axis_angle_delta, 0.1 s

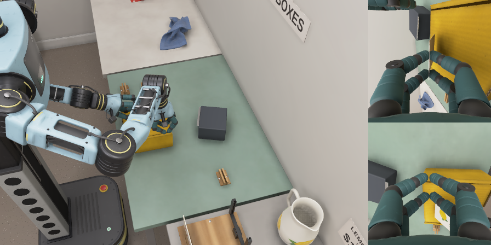R 476 -107 152, 10 -1 -99, -99 2 -10, 1, tips 19 -10 130, 19 8 129, -19 7 130, -19 -8 130. L 395 5 151, 86 -2 -50, -50 2 -86, 0, tips 19 5 130, 19 -7 130, -19 -7 130, -19 5 130. Base. Camera 349 -856 1107, 16 61 -78, 97 -26 0

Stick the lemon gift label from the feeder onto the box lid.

right position: 0.0 0.0 0.0; rotation: 0.18 -0.96 0.22 0.1; gripper: 0.0; thumb: 0.0 0.3 -0.1; index: 0.0 -0.3 -0.1; middle: 0.0 -0.3 -0.2; ring: 0.0 0.4 -0.1
left position: -0.1 0.0 -0.1; rotation: 0.74 0.67 0.04 0.1; thumb: 0.0 -0.5 -0.2; index: 0.0 1.1 -0.6; middle: 0.0 1.2 -0.6; ring: 0.0 -1.0 -0.5
base: 0.0 0.0 0.0
